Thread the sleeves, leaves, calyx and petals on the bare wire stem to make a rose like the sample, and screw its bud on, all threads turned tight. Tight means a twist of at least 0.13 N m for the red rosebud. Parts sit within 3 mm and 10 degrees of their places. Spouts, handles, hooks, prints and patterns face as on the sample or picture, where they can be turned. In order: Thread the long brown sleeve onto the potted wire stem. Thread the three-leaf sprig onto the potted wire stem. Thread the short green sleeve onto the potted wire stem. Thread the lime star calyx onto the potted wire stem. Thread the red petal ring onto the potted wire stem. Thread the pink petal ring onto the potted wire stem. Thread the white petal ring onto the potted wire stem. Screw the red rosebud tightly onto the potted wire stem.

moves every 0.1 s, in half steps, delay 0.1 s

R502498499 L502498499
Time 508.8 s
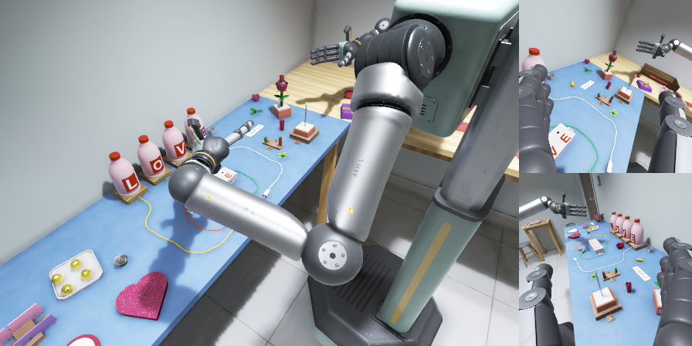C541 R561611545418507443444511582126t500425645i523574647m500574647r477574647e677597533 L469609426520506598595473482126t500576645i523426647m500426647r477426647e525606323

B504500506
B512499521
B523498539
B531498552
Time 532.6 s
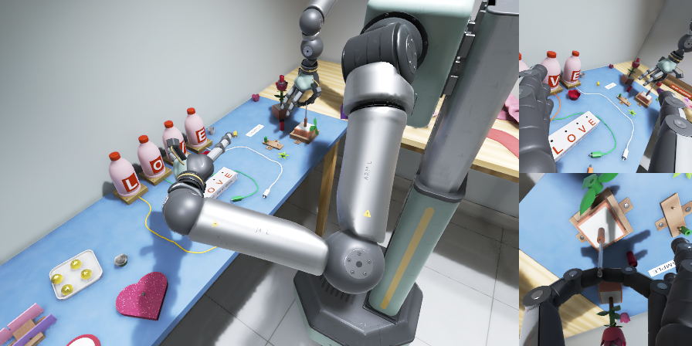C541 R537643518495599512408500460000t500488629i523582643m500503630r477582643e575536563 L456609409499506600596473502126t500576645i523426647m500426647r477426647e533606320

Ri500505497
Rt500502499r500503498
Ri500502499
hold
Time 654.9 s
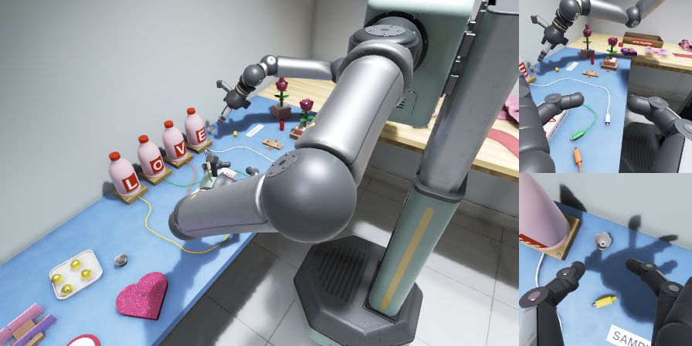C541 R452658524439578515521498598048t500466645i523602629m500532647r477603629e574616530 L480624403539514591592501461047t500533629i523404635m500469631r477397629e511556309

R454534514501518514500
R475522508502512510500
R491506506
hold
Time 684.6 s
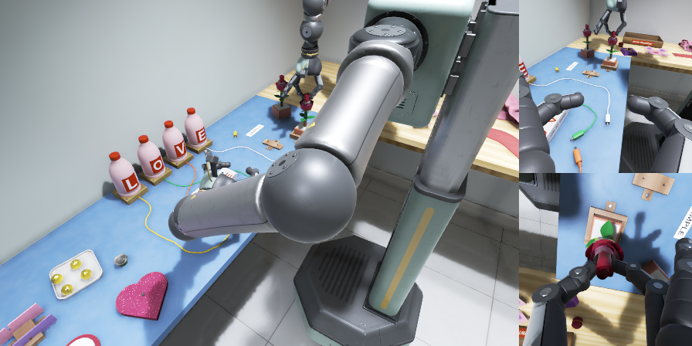C541 R539631516499600501404499529013t500483644i523585643m500513646r477588641e584531566 L480624403539514591592501461047t500533629i523404635m500469631r477397629e511556309

Rt500504499i500501500m500494498
R504502501500498500500t500499500i500501500m500500501r500501500
R502502501500494500500m500501500
R502502501500474500500t500499500i500499501
R502502501500448500500t500499500i500499500m500500499
R504500501500420500500t500497500m500502500e500494498
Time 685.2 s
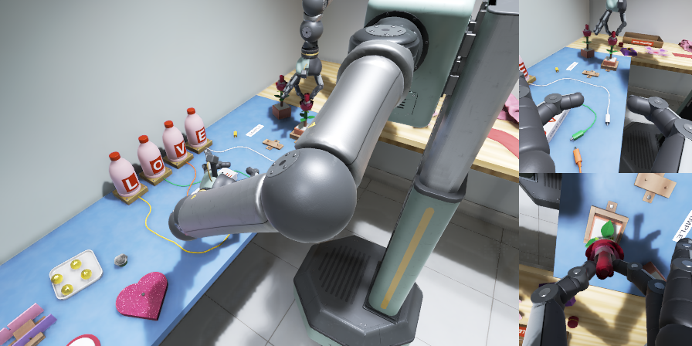C541 R539631516500600501402499521017t500481644i523585643m500516647r477589640e584531566 L480624403539514591592501461047t500533629i523404635m500469631r477397629e511556309

R504500501500400500500t500497500m500502500
R502498501500390500500i500501500
R502498500500388500500t500500499e500490498
R502498500500388500500t500501500i500503498m500502500r500502498
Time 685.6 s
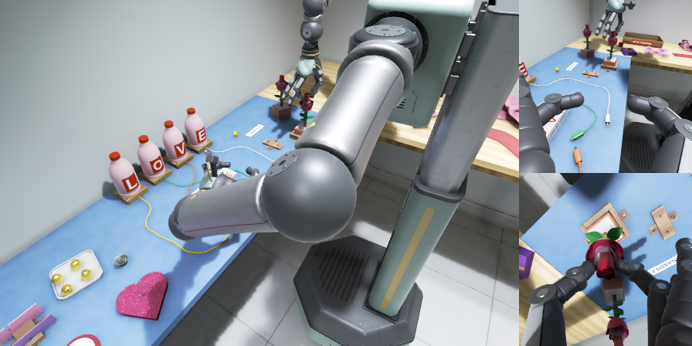C541 R539631516500600501407500463021t500479644i523585642m500517647r477588640e584530566 L480624403539514591592501461047t500533629i523404635m500469631r477397629e511556309

R502500500500388500500i500508495r500508494
R502500501500386500500t500500501m500502500r500509493e497490495
R502498501500386500500i500510493m500502500r500511492
R502498501500386500500i500508494r500508494
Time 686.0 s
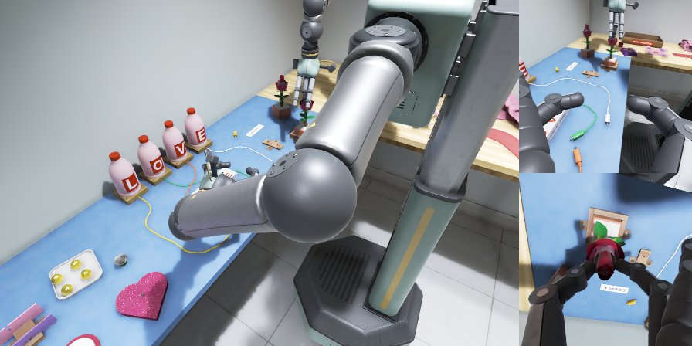C541 R539631516500600500476500403022t500479644i523591638m500519647r477594636e584528565 L480624403539514591592501461047t500533629i523404635m500469631r477397629e511556309

R502500500500386500500t500499500i500507495e495492495
R502500500500386500500i500505496r500502498
R502498501500386502500i500504496r500501499
R504498501500386502500e499490494
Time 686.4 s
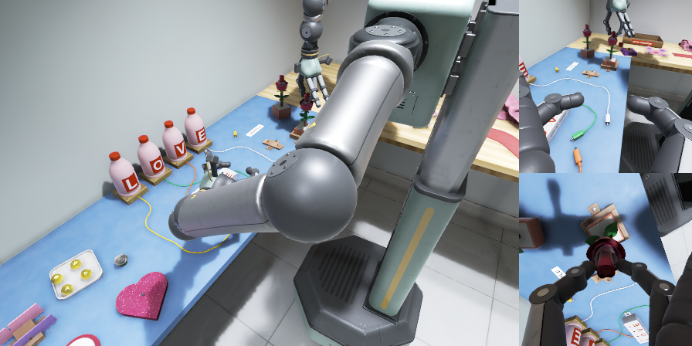C541 R539631516500600500557500418025t500478645i523599633m500520647r477601631e583526564 L480624403539514591592501461047t500533629i523404635m500469631r477397629e511556309

R504498501502386500500r500503497
R502498500502386500500i500502498
R502500500500388500500e497492497
R502500501500386500500r500503497
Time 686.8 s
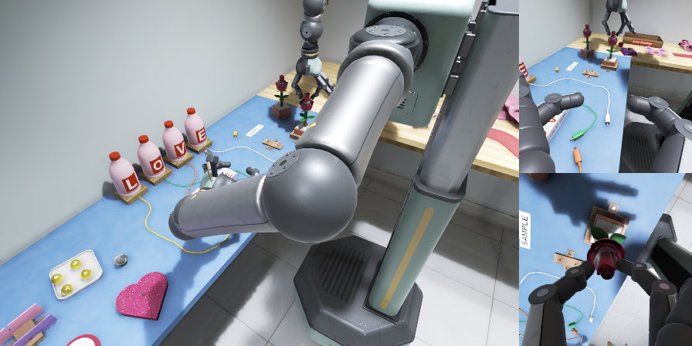C541 R539631516500600501599500489025t500478645i523602630m500521647r477601631e583524563 L480624403539514591592501461047t500533629i523404635m500469631r477397629e511556309

R502498501500386500500
R502498500500386500500e497488495
R504500499500388500500
R504500501500388500500
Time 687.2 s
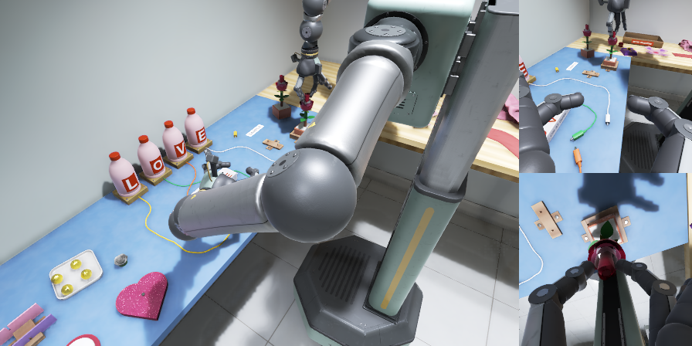C541 R539631516500600501574500568025t500478645i523602629m500521647r477600631e583522562 L480624403539514591592501461047t500533629i523404635m500469631r477397629e511556309

R502498500500386502500e499492496
R502498501500388502500e503508503
R502498501500388500500
R504500501500390500500
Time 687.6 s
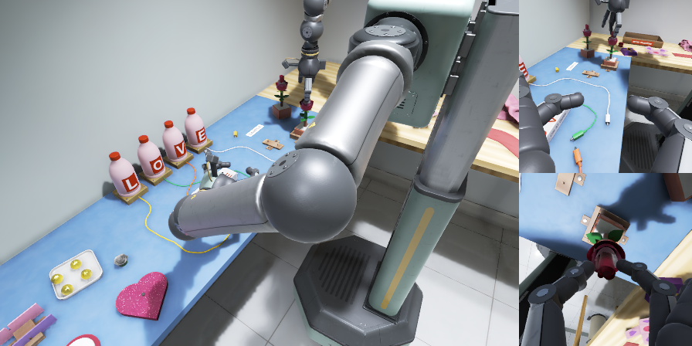C541 R539631516499600501498499600025t500478645i523602629m500521647r477600631e583522562 L480624403539514591592501461047t500533629i523404635m500469631r477397629e511556309

R502500501500396500500
R502500501500426500500
R502498500500456500500e494488493
R503500495500472500500e486460479
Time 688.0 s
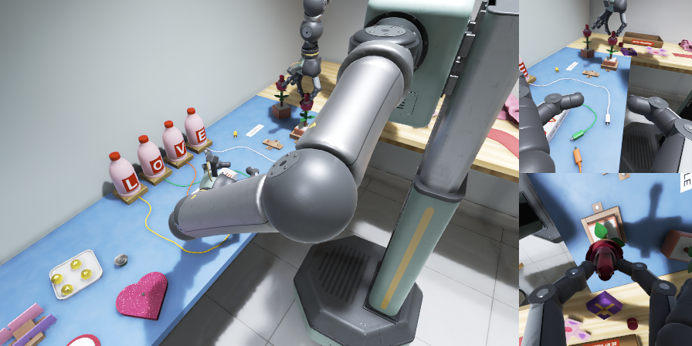C541 R539631516499600500433499574025t500478645i523602629m500521647r477600631e583522562 L480624403539514591592501461047t500533629i523404635m500469631r477397629e511556309

R503500495500476500500e470406439
R504498501500484500500e476408436
hold
hold
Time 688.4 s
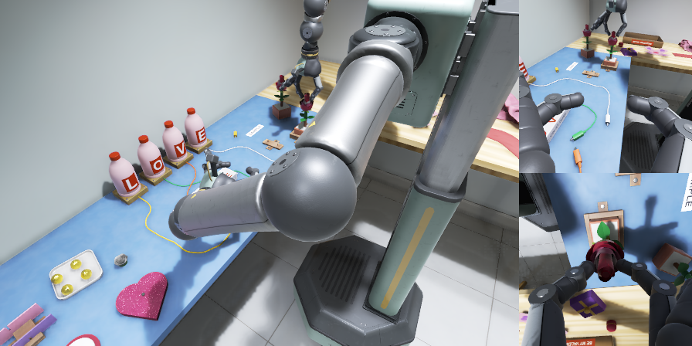C541 R539631515500600501420499561025t500478645i523602629m500521647r477600631e579507553 L480624403539514591592501461047t500533629i523404635m500469631r477397629e511556309

hold
hold
hold
R502498500t500503500m500497500r500502498
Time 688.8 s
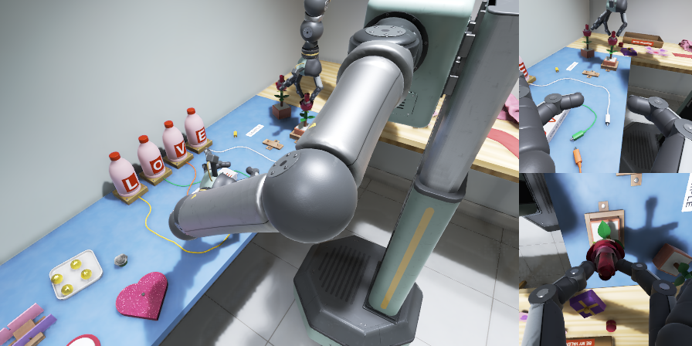C541 R539631516499600500420499561025t500478645i523602629m500521647r477600631e579507553 L480624403539514591592501461047t500533629i523404635m500469631r477397629e511556309

R502498501t500505500m500495500
R503500503500502500500m500495500
R503500503t500505500m500495500e502510508
R503500503500502500500t500505500m500495500e503516514
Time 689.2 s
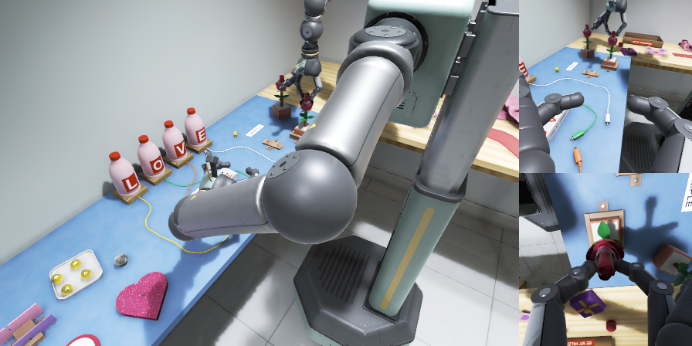C541 R539631516500600501421499561018t500481645i523602629m500517647r477600632e579507553 L480624403539514591592501461047t500533629i523404635m500469631r477397629e511556309

R502498501500506500500t500503499i500500501m500494498e504520516
R502498501500526502500t500508497i500496503m500486494r500500499e508536525
R502500501500550502500t500514494i500494505m500477489r500497502e514558538
R502500501500578500500t500515493i500491507m500477488r500494504e514566538
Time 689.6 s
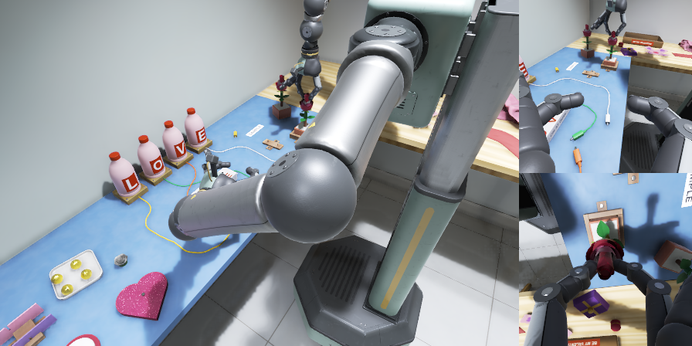C541 R539631516499600501426499568015t500482645i523603629m500515647r477599632e581512557 L480624403539514591592501461047t500533629i523404635m500469631r477397629e511556309

R502498501500600500500t500516493i500494505m500476489r500495504
R502498501500610500500i500496503r500497502
R502498500500612500500r500499501
R502498500500614500500e501506506
